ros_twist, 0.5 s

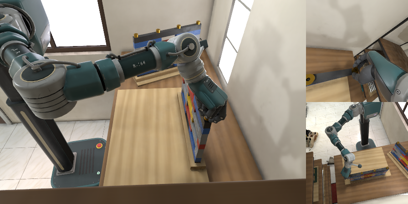R 640 -429 298, -1 1 -100, 71 -71 -1, 14, tips 15 32 124, 24 61 125, 6 61 125, -10 41 57, -21 40 52. Base. Camera 417 -797 743, 11 71 -70, 99 -17 -2

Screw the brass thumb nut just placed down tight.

twist: {linear: {x: 0.003, y: 0.001, z: 0.001}, angular: {x: 0.00, y: -0.01, z: -1.87}}
gripper: {position: 0.000}
thumb: {thumb_x: 0.001, thumb_y: 0.000, thumb_z: 0.000}
index: {index_x: -0.001, index_y: 0.000, index_z: -0.002}
middle: {middle_x: 0.000, middle_y: 0.001, middle_z: 0.001}
ring: {ring_x: 0.000, ring_y: 0.004, ring_z: -0.002}
little: {little_x: -0.001, little_y: 0.002, little_z: -0.002}
cmd_vel: {linear: {x: 0.000, y: 0.000}, angular: {z: 0.000}}
